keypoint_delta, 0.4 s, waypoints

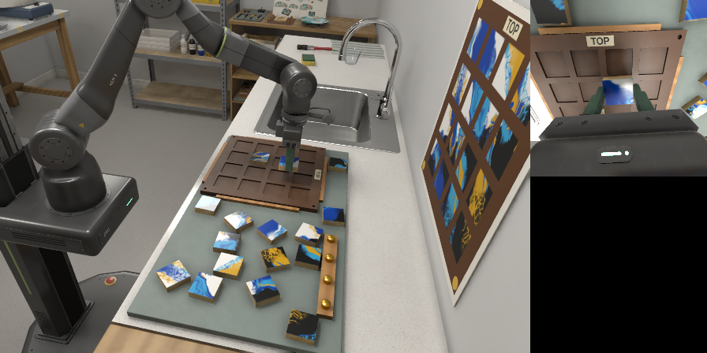R 95 560 868, -1 100 -1, -14 -1 -99, 51. Base. Camera 642, 3 58 82, 100 -5 0

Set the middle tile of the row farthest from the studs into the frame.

R551514553501501490498501512 B500500500
